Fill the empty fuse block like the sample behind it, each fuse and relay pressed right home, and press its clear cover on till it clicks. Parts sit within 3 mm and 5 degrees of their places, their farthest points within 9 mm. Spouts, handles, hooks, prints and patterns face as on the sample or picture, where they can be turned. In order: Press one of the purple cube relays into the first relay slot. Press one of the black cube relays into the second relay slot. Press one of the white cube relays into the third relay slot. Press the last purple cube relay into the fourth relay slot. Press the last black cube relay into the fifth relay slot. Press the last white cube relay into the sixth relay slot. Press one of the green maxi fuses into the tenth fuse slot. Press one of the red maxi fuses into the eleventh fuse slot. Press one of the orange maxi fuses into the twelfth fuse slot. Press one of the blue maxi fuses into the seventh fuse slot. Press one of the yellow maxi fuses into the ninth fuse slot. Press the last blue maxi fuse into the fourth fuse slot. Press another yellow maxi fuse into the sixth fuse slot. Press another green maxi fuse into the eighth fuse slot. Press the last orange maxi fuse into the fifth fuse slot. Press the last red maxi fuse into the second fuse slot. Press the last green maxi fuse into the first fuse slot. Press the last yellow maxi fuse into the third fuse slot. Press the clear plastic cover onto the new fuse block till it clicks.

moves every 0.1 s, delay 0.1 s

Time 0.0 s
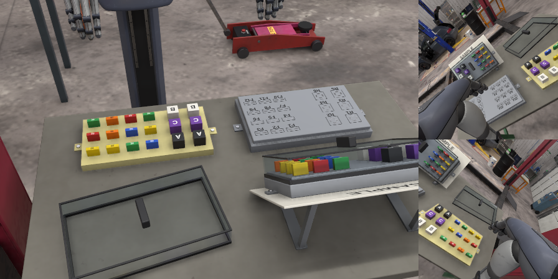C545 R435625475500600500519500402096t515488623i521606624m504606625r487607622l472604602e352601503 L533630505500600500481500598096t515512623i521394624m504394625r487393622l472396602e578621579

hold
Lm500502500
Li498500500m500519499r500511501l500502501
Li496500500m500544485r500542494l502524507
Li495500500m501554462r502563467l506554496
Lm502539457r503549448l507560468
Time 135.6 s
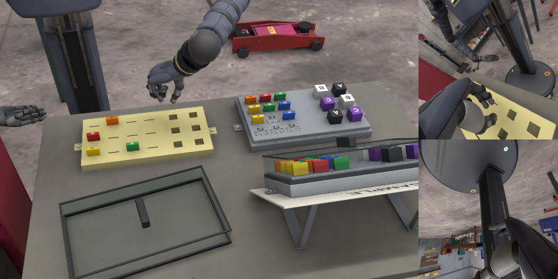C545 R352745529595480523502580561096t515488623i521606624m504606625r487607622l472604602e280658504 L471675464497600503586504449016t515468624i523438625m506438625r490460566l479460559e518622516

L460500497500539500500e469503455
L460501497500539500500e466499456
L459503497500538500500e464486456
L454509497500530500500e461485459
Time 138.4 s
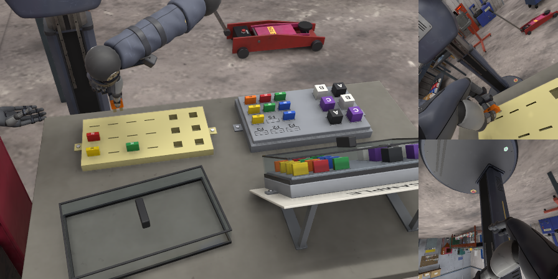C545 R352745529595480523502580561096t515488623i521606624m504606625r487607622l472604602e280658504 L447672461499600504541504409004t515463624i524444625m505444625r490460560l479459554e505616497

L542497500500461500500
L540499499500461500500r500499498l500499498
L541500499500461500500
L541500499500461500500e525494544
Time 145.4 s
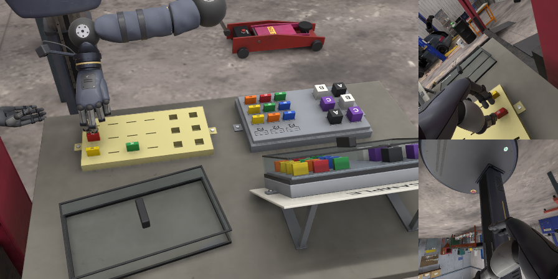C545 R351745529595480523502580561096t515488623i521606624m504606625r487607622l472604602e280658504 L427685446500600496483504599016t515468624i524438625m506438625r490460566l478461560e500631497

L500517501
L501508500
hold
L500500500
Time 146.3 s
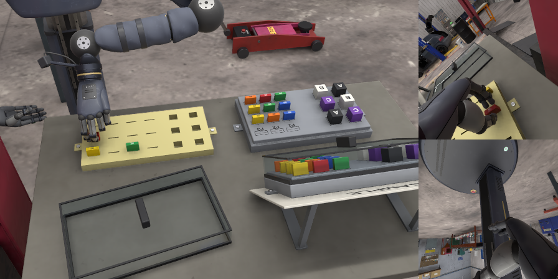C545 R352745529595480523502580561096t515488623i521606624m504606625r487607622l472604602e280658504 L427689446500600496484504599014t515467624i524439625m506439625r490460566l478461560e500633498

Li500505500m500505500
Lt500496500i500505500m500505500
Lt499500500i500501500m501500500
L500499500t500491497i499504498m500503498r500500499l501500499
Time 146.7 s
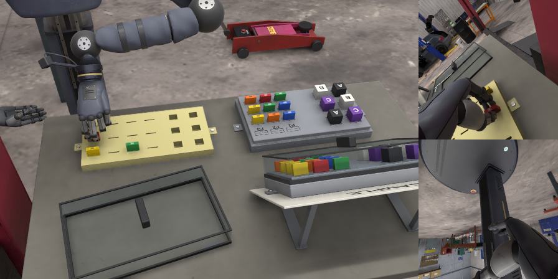C545 R352745529595480523502580561096t515488623i521606624m504606625r487607622l472604602e280658504 L427690446500600496484504599007t515465625i524443626m506442626r490460566l478461560e500633498

L500494500t502481493i498507497m499507496r500500497l501500497
L500486500t503476490i498511496m499511495
L501477500i498511496r500500497l501500497
L505469500i498512495m499511495r500500497l501500497e506483498
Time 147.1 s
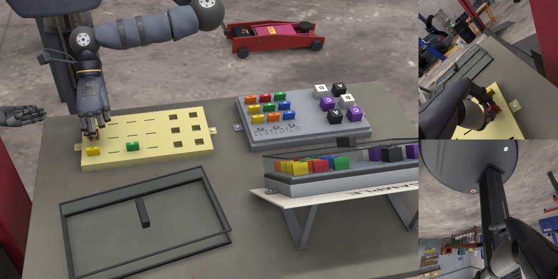C545 R352745529595480523502580561096t515488623i521606624m504606625r487607622l472604602e280658504 L427684446500600496483504599004t515462624i524443625m507443625r490460563l479461557e501631498

L519466501e517477507
L536467501r500500497l500500498e528475520
L550478501e536479534
L558490502r500499497l500499498e537484544
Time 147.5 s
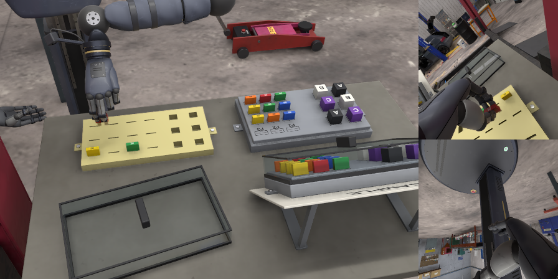C545 R352745529595480523502580561096t515488623i521606624m504606625r487607622l472604602e280658504 L441671446500600496483504599004t515462624i524444625m506443625r490460559l479461554e512622506

L560497502e534487549
L560499501e529489550
L560500501r499499499l500499499e523489548
L560500501e519490547
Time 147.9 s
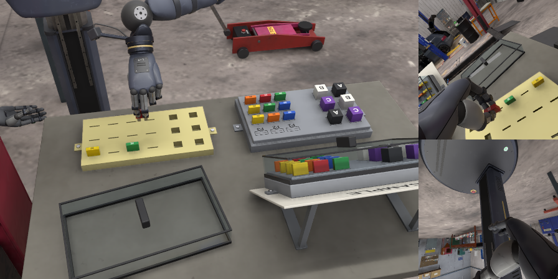C545 R352745529595480523502580561096t515488623i521606624m504606625r487607622l472604602e280658504 L467671447500600496484504599004t515462624i524444625m505443625r490459557l479460552e524616527

L560500501500499500500e514489542
L561501502r500499499l500499499
L561500502
L560499501
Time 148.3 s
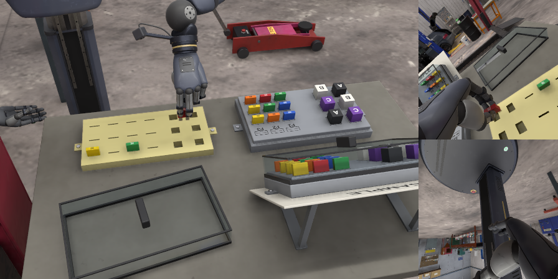C545 R352745529595480523502580561096t515488623i521606624m504606625r487607622l472604602e280658505 L493671448500600496483504598004t515462624i524444625m505443625r490458556l478458551e529612544

L560500501
L560500501
L560500501
L560501502
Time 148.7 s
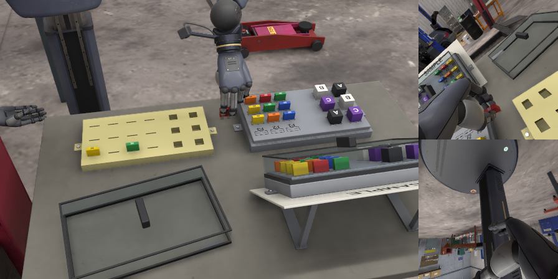C545 R352745529595480523502580561096t515488623i521606624m504606625r487607622l472604602e280658505 L519671449499600496483504598004t515462624i524444625m505443625r490458556l478458551e530610553

L559503502
L557507501
L547515501e500501494
L533521501
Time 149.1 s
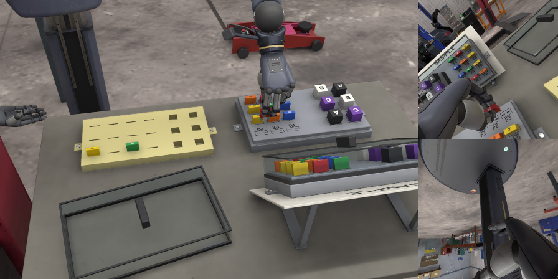C545 R352745529595480523502580561096t515488623i521606624m504606625r487607622l472604602e280658505 L543674450499600496483504598004t515462624i524444625m505443625r490458556l478458551e530611553

L517521500
L506517500
L500509500500500499500
hold
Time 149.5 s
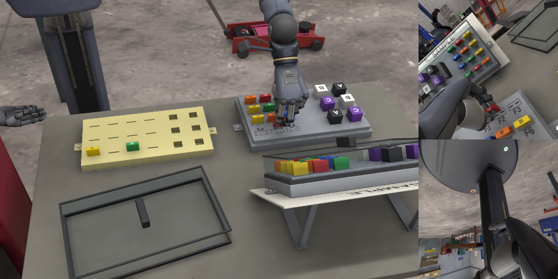C545 R352745529595480523502580561096t515488623i521606624m504606625r487607622l472604602e280658505 L547681450500600496483504598004t515462624i524444625m505443625r490458556l478458551e530612551

hold
hold
L500501500500501501500
L500503500
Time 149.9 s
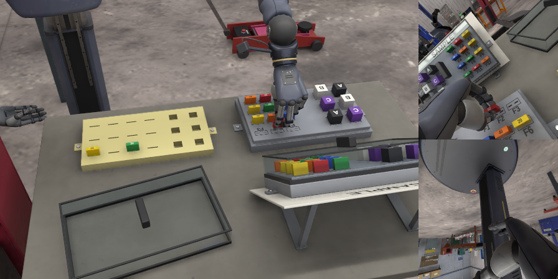C545 R352745529595480523502580561096t515488623i521606624m504606625r487607622l472604602e280658505 L547681450499600496483504599004t515462624i524444625m505443625r490458556l478458551e530612551

L500505500500501501500
L500507500
L500509500
L500512501i497513495r500499500
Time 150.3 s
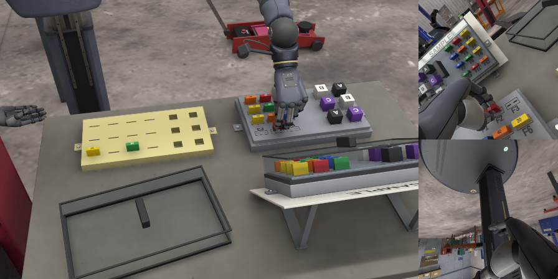C545 R352745529595480523502580560096t515488623i521606624m504606625r487607622l472604602e280658504 L547683450499600495484504599004t515462624i524443625m505443625r490458556l478458551e530613550

L500516501
L500517500
L500517501
L501515501i498511496
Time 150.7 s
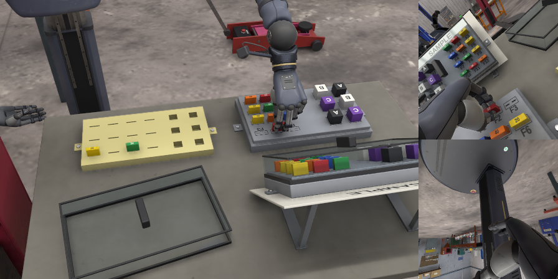C545 R351745530595480523502580560096t515488623i521606624m504606625r487607622l472604602e280658505 L547685450499600494484505599004t515463624i523444625m505444624r490457556l478458551e529614550

L501508501
L501499501
L501498500
hold
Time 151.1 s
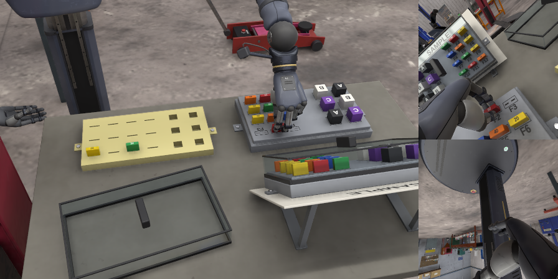C545 R352745529595480523502580561096t515488623i521606624m504606625r487607622l472604602e280658505 L547685450498600496484504599004t515463624i524444625m505444625r490457556l478458551e529614550

hold
L500499500t501488496i499506498m500505498
Lt500501500i500501500m500501500
L500492500t500501500i500499500m500499500
L497484500t500502500i500497500m500497500
L485476499500504500500t500503500i500496500m500496500
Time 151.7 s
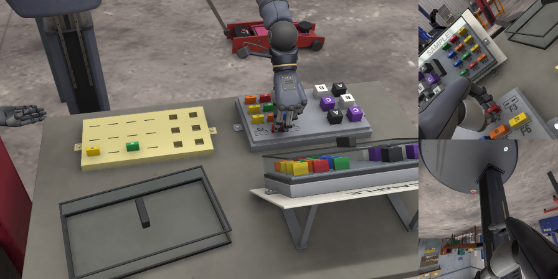C545 R352745529595480523502580561096t515488623i521606624m504606625r487607622l472604602e280658504 L547684450499600496484504599008t515466624i524442626m506443625r490457556l478458551e530613551

L472475497500511500500i500496500r500501501l500501501
L465482495500523500500i500497500m500497500r500500503
L463491495500533500500t500501500r500501504l501502505
L464497495500538500500m501499500l501501504e499502482
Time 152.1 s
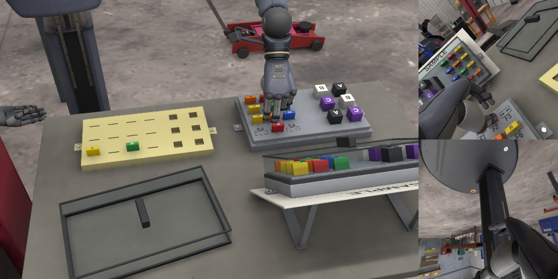C545 R352745529595480523502580560096t515488623i521606624m504606625r487607622l472604602e280658504 L535675448498600496508504600015t515468624i524438625m506438625r490457558l478459552e530612550

L466500495500539501500r500502506e497506478
L466500495500539501500l501501503e496507472
L466501496500539500500r500501504e494510470
L466499495500539499500l500501502e492509467
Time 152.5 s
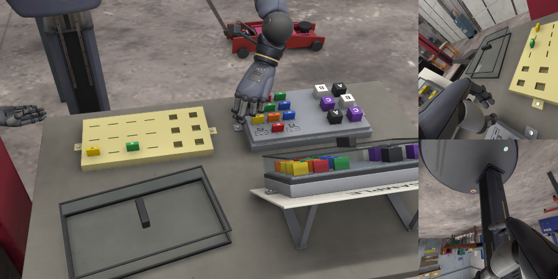C545 R352745529595480523502580561096t515488623i521606624m504606625r487607622l472604602e280658504 L520675446496600498561504579016t515468624i524438626m506438625r490460564l479461557e528615540

L466500496500539500500r500500501l500500502e490506463
L466500495500539500500
L466500495500539500500
L466501495500539500500
